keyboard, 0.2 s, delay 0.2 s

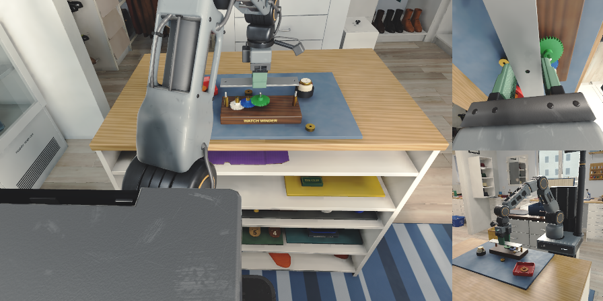R 76 398 721, 0 100 1, -5 1 -100, 44. Base. Camera 503, -3 68 73, 100 5 0

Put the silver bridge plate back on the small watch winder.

> d1 f2 s6 x11
